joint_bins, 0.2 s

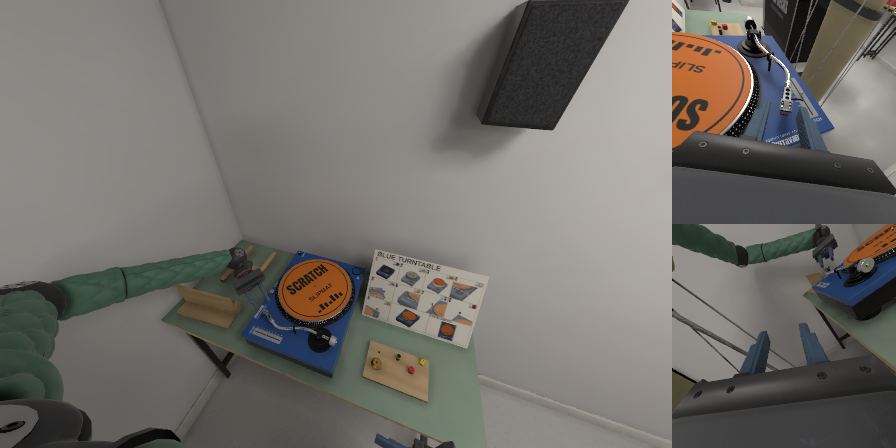R joints -47 28 -13 130 -70 49 99, 225 -67 202, 24 97 0, 88 -22 -43, 42. L joints 43 61 -75 88 130 -86 -119, 563 368 163, -57 -70 -44, -77 64 -2, 38. Torso joints 934. Base. Head 9 39. Camera 141 18 925, 77 12 -63, 16 -99 0

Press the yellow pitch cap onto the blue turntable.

128 128 128 128 128 128 128 97 131 127 129 140 119 130 131 90 128 128 128 128 128 128
